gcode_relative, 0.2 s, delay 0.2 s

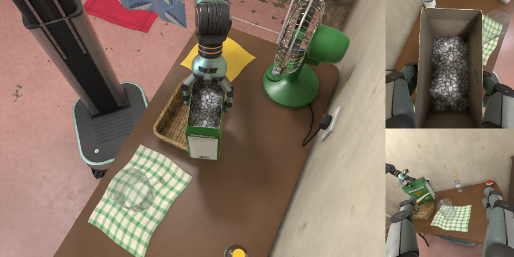R 568 -190 360, 43 89 -13, 84 -45 -31, 126, tips 0 -75 146, 12 74 147, -12 74 147. L 471 390 302, 42 -20 -88, -44 -90 -1, 91, tips 0 56 146, 12 -52 147, -12 -52 147. Camera 871 257 1087, -40 8 -91, 31 95 -5

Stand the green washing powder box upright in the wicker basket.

T1 G91 G1 X-0.2 Y0.2 Z0.1
T2 G91 G1 X-30.6 Y-8.3 Z-0.2 A0.0 B-0.1 C-6.0 S76.1
